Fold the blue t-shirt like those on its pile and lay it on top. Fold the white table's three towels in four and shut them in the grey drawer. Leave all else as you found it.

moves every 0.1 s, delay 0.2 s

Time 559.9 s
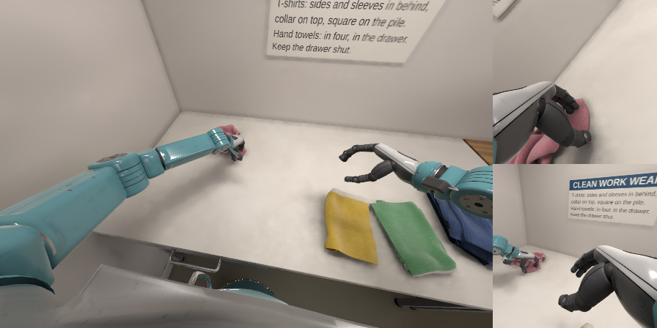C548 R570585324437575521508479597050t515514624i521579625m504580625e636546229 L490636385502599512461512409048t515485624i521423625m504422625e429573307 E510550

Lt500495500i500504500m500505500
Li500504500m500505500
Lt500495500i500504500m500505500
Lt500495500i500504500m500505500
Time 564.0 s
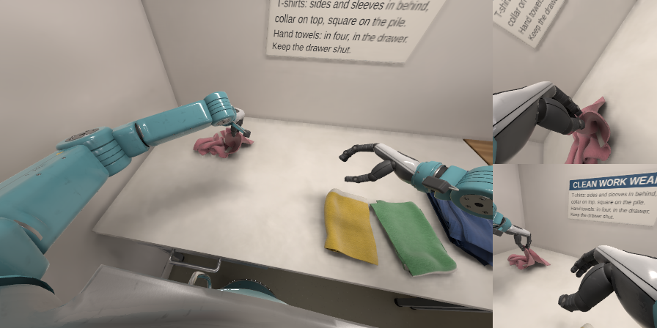C548 R570585324437575521508479597050t515514624i521579625m504580625e636546228 L489599379488597519467514407002t514463625i521447626m504445626e423559312 E510550

L502468486502497504500e504482506
L501468485502496505500
L502468485502496505500
L502468485502496505500
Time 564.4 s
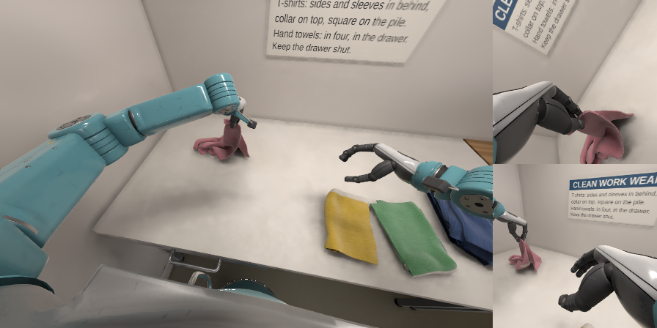C548 R570585324437575521508479597050t515514624i521579625m504580625e636546228 L489583373480596522470515406002t514463625i521447626m504445626e423552314 E510550

L502469484502497505500
L503469483502497505500
L502469484502496505500
L503469484502497504500e511476504
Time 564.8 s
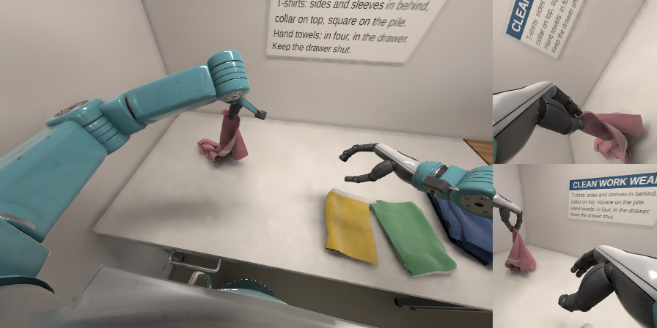C548 R570585324437575521508479597050t515514624i521579625m504580625e636545228 L490570366472593524474517405002t514463625i521447626m504445626e427546316 E510550

L502469484502497503500e508468503
L502469483501497503500e507463501
L502469483501497503500e505459498
L503469483501497503500e505458496
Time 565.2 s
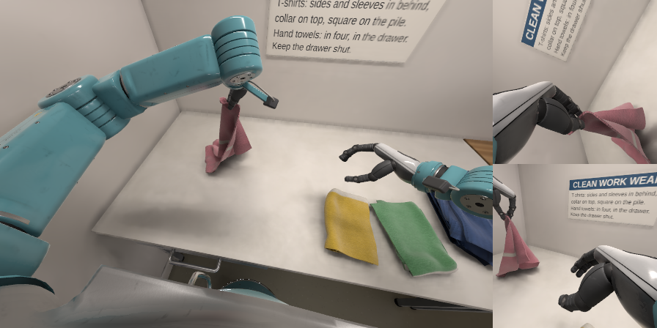C548 R570585324437575521508479597050t515514624i521579625m504580625e636545228 L490556359466590526478519404002t514463625i521447626m504445626e431536318 E510550

L503469483501497503500e508460495
L503470483501497503500e507461492
L503470483502498503500e507462490
L502476485501498502500e506466489
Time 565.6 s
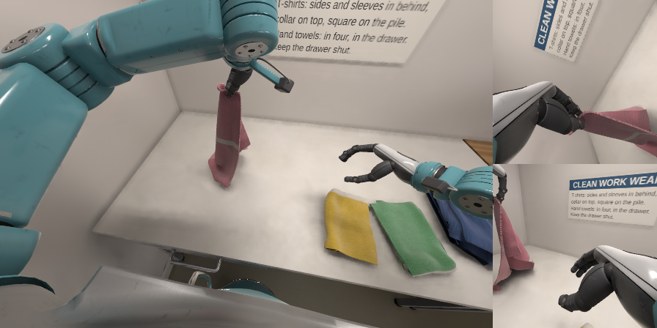C548 R570585324437575521508479597050t515514624i521579625m504580625e636546229 L491544352461588526481520404002t514463625i521447626m504445626e434519316 E510550

L502482489501498502500e504473490
L501491495500499501500e502485494
Le501496498
hold
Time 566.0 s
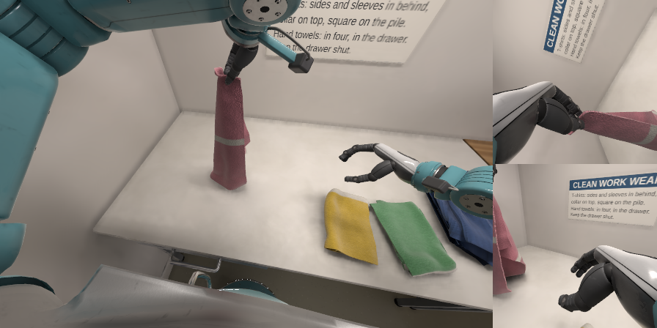C548 R570585324437575521508479597050t515514624i521579625m504580625e636546228 L492534347458587526483521404002t513463625i521447626m504445626e436505312 E510550

hold
hold
hold
hold
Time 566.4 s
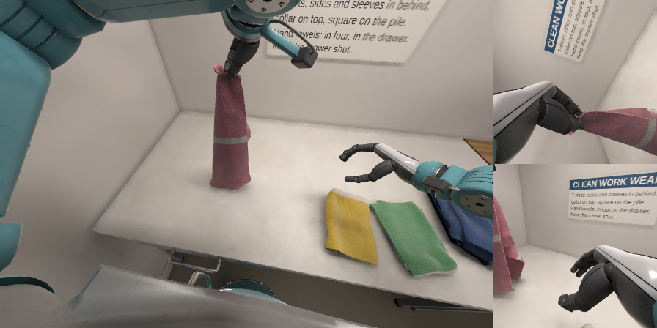C548 R570585324437575521508479597050t515514624i521579625m504580625e636545228 L492532346457586526483521404002t513463625i521447626m504445626e436504311 E510550

hold
hold
L501500499
hold
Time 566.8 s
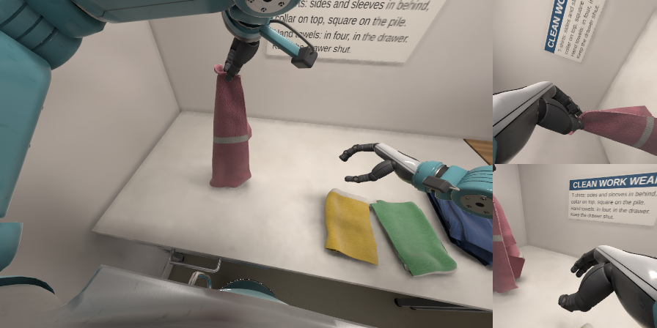C548 R570585324437575521508479597050t515514624i521579625m504580625e636545228 L492532346457586526483521404002t513463625i521447626m504445626e436504311 E510550

R500499500 L500499500
R500495500e499497499 L500494500e501500501
R500488500e499493498 L500487499e501495500
R500481499e498489497 L500481498e501488498
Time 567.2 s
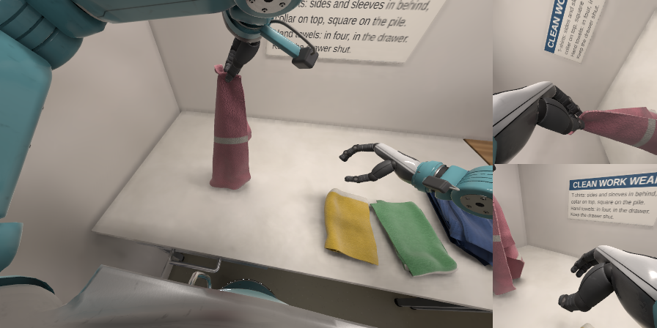C548 R570585324437575521508479597050t515514624i521579625m504580625e636545228 L493532346457586526483521404002t513463625i521447626m504445626e437504311 E510550

R500476499e498485497 L500476499501500500500e501483497
R500473500e498482497 L500473500e501479496
R500474500e498482498 L499475500e501479496
R500478500e498483498 L500478500e501481497
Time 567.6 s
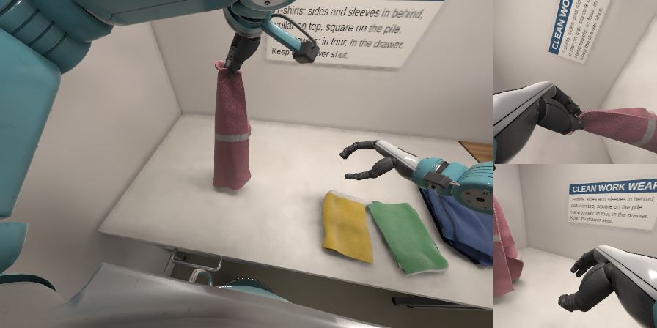C548 R571584326437575521508479597050t515514624i521579625m504580625e636547229 L493531347457586527483521404002t513463625i521447626m504445626e437506313 E510550

R500479500e498483499 L500478500e501482497
R500480500e498484499 L500480500e501483498
R500479500e498484499 L500480500e501482498
R500479500e498483499 L500479501e501481498
